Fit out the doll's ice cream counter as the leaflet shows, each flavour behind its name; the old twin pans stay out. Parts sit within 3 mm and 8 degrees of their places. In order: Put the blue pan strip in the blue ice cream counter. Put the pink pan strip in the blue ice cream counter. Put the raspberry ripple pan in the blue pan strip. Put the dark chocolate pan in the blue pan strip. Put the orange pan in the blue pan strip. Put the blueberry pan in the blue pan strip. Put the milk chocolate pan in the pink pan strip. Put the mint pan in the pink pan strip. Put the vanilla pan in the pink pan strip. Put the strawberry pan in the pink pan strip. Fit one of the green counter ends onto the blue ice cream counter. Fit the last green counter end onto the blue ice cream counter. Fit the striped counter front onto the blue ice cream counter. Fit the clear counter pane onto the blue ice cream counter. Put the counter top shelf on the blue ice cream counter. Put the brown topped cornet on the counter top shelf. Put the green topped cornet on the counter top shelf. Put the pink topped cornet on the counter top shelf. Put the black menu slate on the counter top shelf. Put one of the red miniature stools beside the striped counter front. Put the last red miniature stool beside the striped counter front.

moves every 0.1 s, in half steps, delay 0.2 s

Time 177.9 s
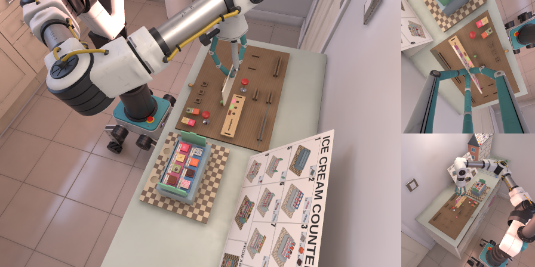C561 R511639374509600497480505598001t500493699i508505700m495502699e434589327

R389472406
R387474403499502498500
R389480404499502498500
R390490402497500497500e355524478
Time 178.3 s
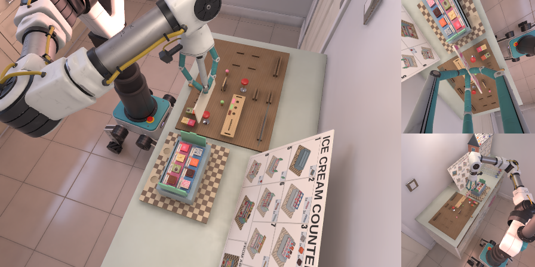C561 R492635357511599496480507598001t500493699i508505700m495502699e411591318

R394504401497500497500e355526488
R400526402497500497500
R410552404
R429582417498500500500
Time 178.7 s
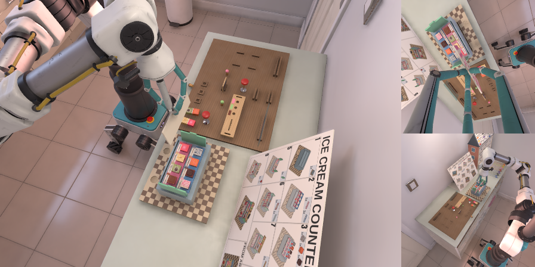C561 R473635338514599494481508598001t500493699i508505700m495502699e385596315

R451604431496500499500
R476616453497500497500
R492610471
R503586486
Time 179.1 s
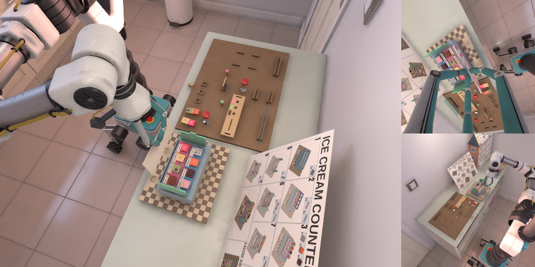C561 R463650326515599493481509598001t500493699i508505700m495502699e370602316

R505556495
R504528501
Ri489494496m508498497
hold
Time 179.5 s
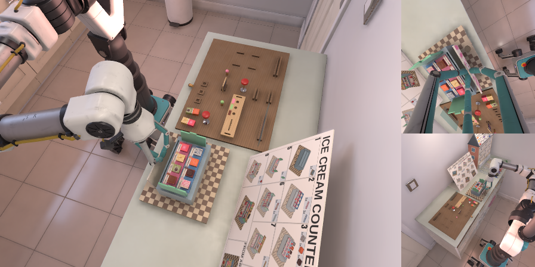C561 R464665323515599493481510598001t500493699i508505700m495502699e365605317

hold
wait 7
R501496502
hold
hold
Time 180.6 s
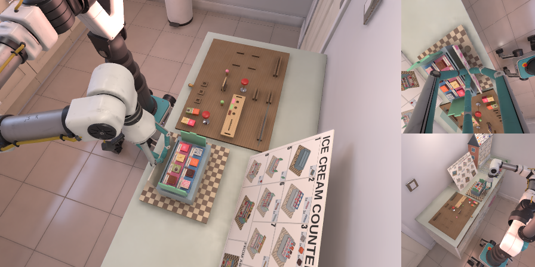C561 R464665323516599493481510598001t500493699i508505700m495502699e365605317

hold
hold
R501498502
R506500501500500502500
R508502500
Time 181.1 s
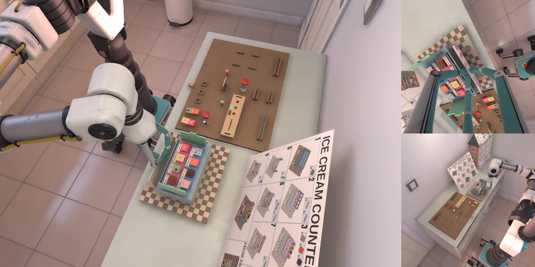C561 R464665323516599493481510598001t500493699i508505700m495502699e365605317

R508502500500498502500
R504502501500498502500
hold
R501502504m509499497
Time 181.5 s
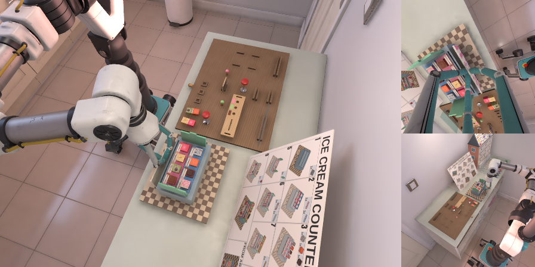C561 R466666322514599493480510597001t500493699i508505700m495502699e368605317

R501504504
R501504502
R500504502
R501502504i490494496m508496496
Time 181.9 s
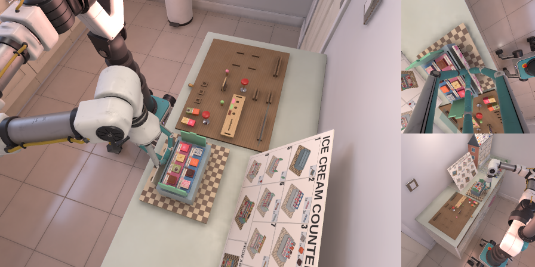C561 R466667322514599493480510597001t500493699i508505700m495502699e368605317

R501500506
R500498508
R500496508m508497497
R501498504
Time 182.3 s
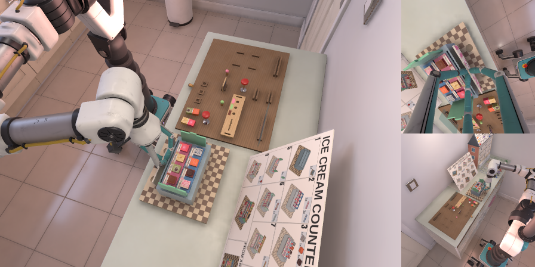C561 R466668322514599493480510597001t500493699i508505700m495502699e368605317

R500500502502500499500
R500500500504500499500
R498500500505500497500
R498500500
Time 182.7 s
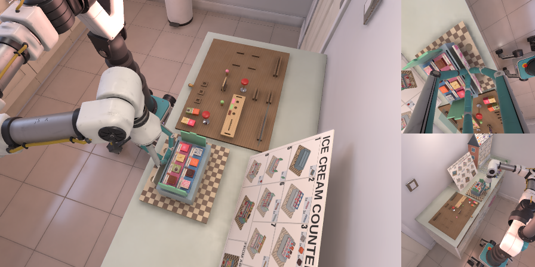C561 R466668323514599494480509598001t500493699i508504700m495502699e368605317

R498500500
R498500500
R500500500
hold
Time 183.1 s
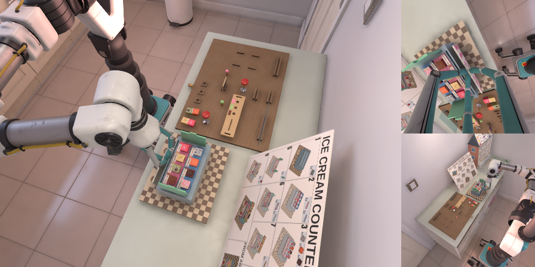C561 R466668322515599495480508598001t500494699i508504700m495502699e367605317

hold
Rt500504498i490495496
Ri489494496
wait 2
Rt500502499i495497498m504499499
Rt500501500i500500501m500500501
Rt500499500i501500500m499501500
Rt500498500i501501500m498501500
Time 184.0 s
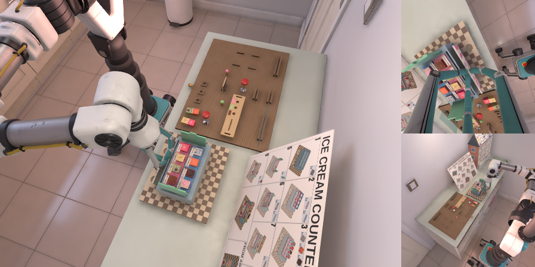C561 R466669322515599495480508598001t500494698i508505700m495502699e367605317

Rt500497500i501501499m498501499
Rt500496500i501501499m497501500
Rt500495500i501501499m497501500
Rt500495501i501500500m496501501
Rt500495502
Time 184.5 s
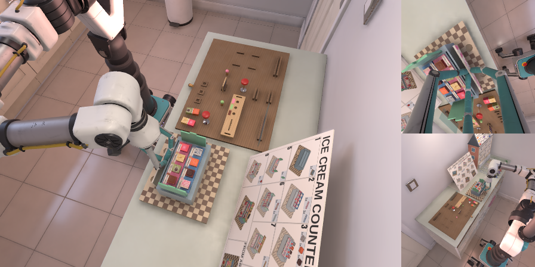C561 R466669322515599495480508598005t500493697i511507700m494504698e367605317

Rt500495502m496501501
R500496502t500495502
R500492502t500494502
R497484503m496500501
R495478503
R490476506
R484480508t500501500m500501500
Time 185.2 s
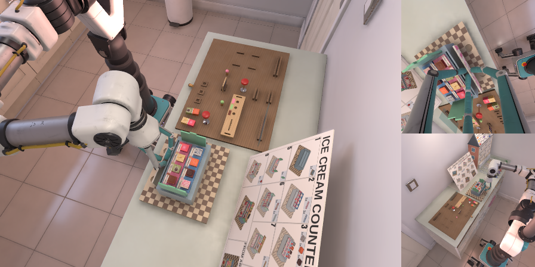C561 R466668322515599495480508598011t500488699i512507700m492505699e367605317

R479490511t500502500i499500500m500502500
R474500512
R479510511
R484516508
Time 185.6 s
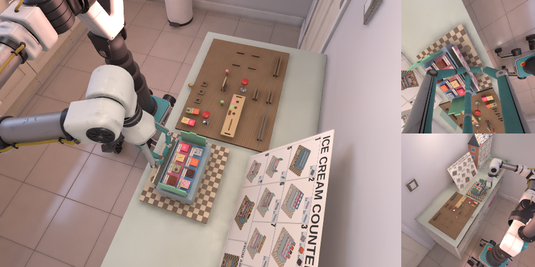C561 R463665323516599495480508598013t500487699i512507700m490506699e364605318

R495518505
R504518501
R511512498
R517504496
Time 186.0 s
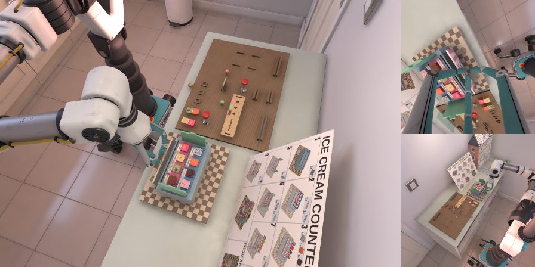C561 R461668324516599495480508598012t500488699i511507700m489506699e362606318

R519498496
R517496498
R511498498500500500500
R506498499
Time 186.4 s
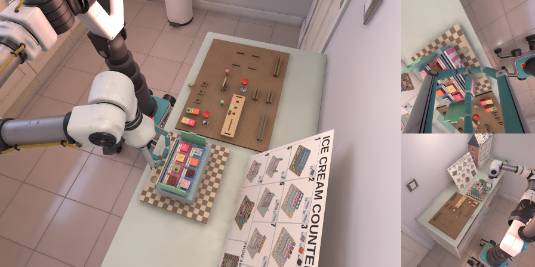C561 R464669323515599495480508598012t500488699i511507700m489506699e365606318

Rt500499500
Rm499500500
hold
Rt500497501
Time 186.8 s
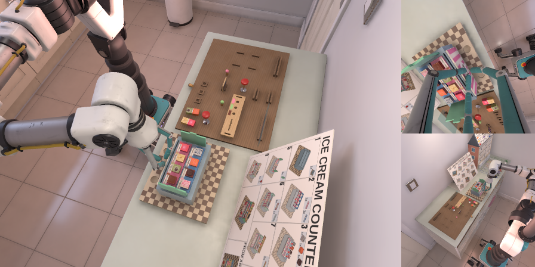C561 R464669323515599496480507598011t500489699i511507700m490507699e366606317

Rm498500501
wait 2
R499484504t500496501m498499500
R495468505500498500500
R491440510500494502500t500496501m498499500
R490418516500488502500t500499500m499500500
R506406526497482503500t500502500m501501500
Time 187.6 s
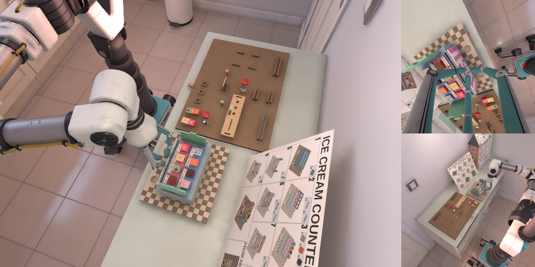C561 R464665323515599496479507597015t500485700i511507700m488506700e366605317

R527406533497478503500e552478488
R560422543497472505500e588472486
R585442549496468507500e612468486
R604468554498464508500
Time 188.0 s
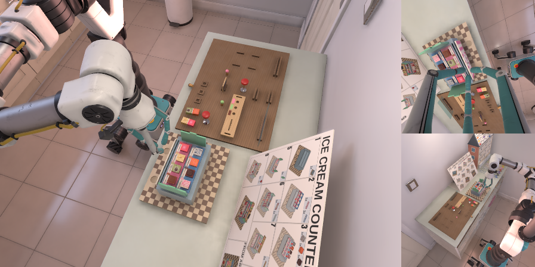C561 R468649328514599496467508594013t500487700i511507700m489507700e374602316

R615484552498462508500
R618498549496460507500
R616508548497458505500
R614516546497458505500
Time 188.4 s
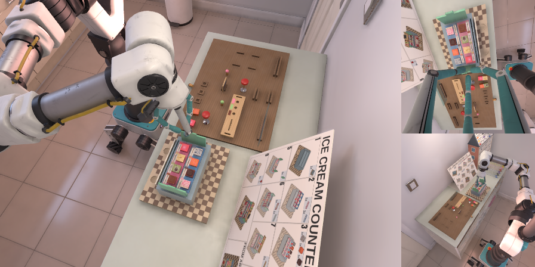C561 R484646335510600498448507585013t500487700i511507700m489507700e392598315

R615522544499458506500
R615524544499458506500
R615526544499458504500e612498541
R615530544499458504500
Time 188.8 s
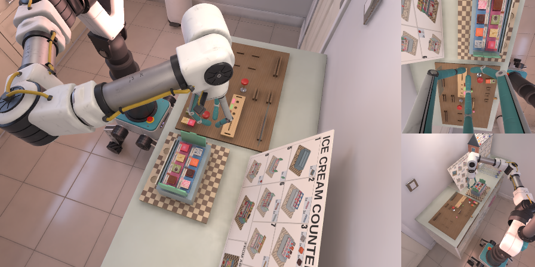C561 R505649343505600499428505569013t500487700i511507700m489507700e415597318

R615532544499460504500
R615540544499464504500
R613548543500466502500
R597558540500472502500
